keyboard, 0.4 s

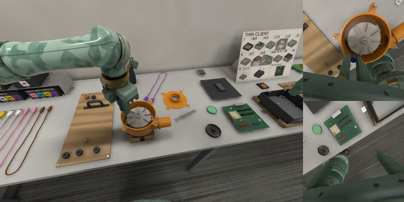R 490 232 240, 0 100 -1, 99 0 -17, 110. L -95 317 247, -1 100 -1, 77 0 -64, 15. Base. Head 0 48. Camera 1290, 0 74 67, 100 0 0

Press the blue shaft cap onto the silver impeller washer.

L> d38 f4 w12 q1 x15
